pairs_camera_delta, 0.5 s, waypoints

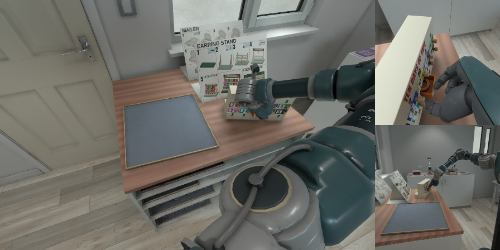R 295 -73 720, 0 11 99, 98 22 -2, 13, tips 15 27 125, 16 66 126, 6 44 74, -10 40 66, -21 39 60. Base. Head -50 48. Camera 1421, 0 -67 -74

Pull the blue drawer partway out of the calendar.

position x=-8 y=-4 z=+12 rotation rx=+4.3 ry=+1.3 rz=-10.6 grip=+1 thumb thumb_x=+0 thumb_y=+0 thumb_z=+0 index index_x=+0 index_y=+0 index_z=+0 middle middle_x=+0 middle_y=+0 middle_z=+0 ring ring_x=+0 ring_y=+0 ring_z=+0 little little_x=+0 little_y=+0 little_z=-1 | base forward=+0 left=+0 turn_left=+0.0
